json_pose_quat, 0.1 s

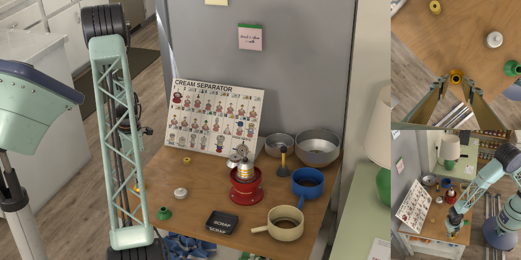R 747 66 782, 0 0 -100, -98 -19 0, 39. Base. Camera -825 -172 1992, 84 0 -54, -6 -100 -8
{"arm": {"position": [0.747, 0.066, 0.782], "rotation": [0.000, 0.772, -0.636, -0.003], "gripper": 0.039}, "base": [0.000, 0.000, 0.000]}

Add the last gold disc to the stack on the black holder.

{"arm": {"position": [0.748, 0.066, 0.782], "rotation": [-0.001, 0.772, -0.636, -0.002], "gripper": 0.022}}
